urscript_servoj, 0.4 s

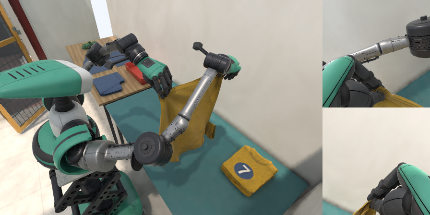R joints 124 47 -81 61 -82 65 -161, 658 -274 1334, 30 37 -88, 94 3 33, 0, tips 13 42 124, 21 48 125, 5 52 127, -12 47 122, -28 49 109. L joints 133 -1 -75 73 111 -53 -2, 361 -269 1346, 25 -35 -90, -4 93 -37, 0, tips 15 -41 125, 22 -50 126, 6 -49 127, -12 -47 122, -28 -49 109. Torso joints 249. Base. Camera 96 -683 1717, 40 64 -66, 84 -54 -2
servoj([2.1708, 0.8290, -1.4128, 1.0626, -1.4262, 1.1303, -2.8161]) # right
rq_move(255) # right
set_thumb([0.013, 0.042, 0.124]) # right
set_index([0.021, 0.048, 0.125]) # right
set_middle([0.005, 0.052, 0.127]) # right
set_ring([-0.012, 0.047, 0.122]) # right
set_little([-0.028, 0.049, 0.109]) # right
servoj([2.3278, -0.0247, -1.3032, 1.2662, 1.9430, -0.9202, -0.0385]) # left
rq_move(255) # left
set_thumb([0.015, -0.041, 0.125]) # left
set_index([0.022, -0.050, 0.126]) # left
set_middle([0.006, -0.049, 0.127]) # left
set_ring([-0.012, -0.047, 0.122]) # left
set_little([-0.028, -0.049, 0.109]) # left
set_torso([0.249])
set_base([0.000, 0.000, 0.0000])

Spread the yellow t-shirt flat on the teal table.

servoj([2.1821, 0.7994, -1.4119, 1.0349, -1.4287, 1.1391, -2.8079]) # right
set_thumb([0.020, 0.078, 0.104]) # right
set_index([0.019, 0.028, 0.115]) # right
set_middle([0.005, 0.038, 0.120]) # right
set_ring([-0.012, 0.048, 0.122]) # right
servoj([2.3854, 0.0027, -1.3561, 1.2619, 2.0409, -0.8988, -0.0749]) # left
set_thumb([0.020, -0.079, 0.104]) # left
set_index([0.019, -0.029, 0.115]) # left
set_middle([0.005, -0.036, 0.120]) # left
set_little([-0.028, -0.050, 0.109]) # left
set_base([0.000, -0.001, -0.0002])
